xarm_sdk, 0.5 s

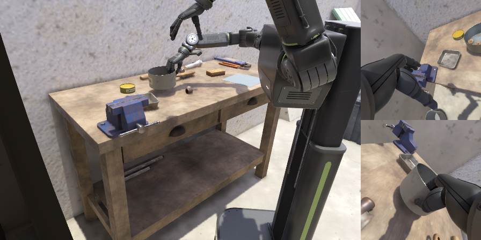R 489 -399 969, 14 12 -98, 69 69 19, 0, tips 15 35 103, 18 45 105, 4 42 104, -11 45 101, -22 50 91. L 405 -73 1207, 0 0 -100, -100 0 0, 81, tips 13 10 103, 18 -89 104, 3 -90 105, -11 -90 102, -24 -88 86. Camera 350 855 1342, 7 -89 -45, -100 -9 1
right.set_servo_cartesian([488.7, -399.4, 968.6, 169.1, 0.8, 134.8])
right.set_gripper_position(0)
right.move_thumb(15.2, 35.2, 102.8)
right.move_index(17.9, 44.9, 105.5)
right.move_middle(3.6, 41.9, 103.6)
right.move_ring(-10.6, 44.6, 101.4)
right.move_little(-22.3, 50.1, 91.3)
left.set_servo_cartesian([405.2, -73.1, 1207.1, 179.9, 0.1, -90.0])
left.set_gripper_position(850)
left.move_thumb(12.6, 10.3, 103.3)
left.move_index(17.7, -89.0, 104.3)
left.move_middle(3.3, -89.5, 105.3)
left.move_ring(-10.5, -90.1, 102.1)
left.move_little(-23.6, -87.9, 85.7)

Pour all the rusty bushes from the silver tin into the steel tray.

right.set_servo_cartesian([500.5, -383.9, 979.1, 170.2, 5.5, 138.5])
right.move_thumb(17.3, 69.3, 79.8)
right.move_index(15.0, 18.7, 89.6)
right.move_middle(4.6, 33.9, 98.6)
right.move_ring(-9.6, 39.7, 99.4)
right.move_little(-22.0, 49.5, 91.2)
left.set_servo_cartesian([405.0, -72.9, 1207.1, 179.9, 0.0, -90.0])
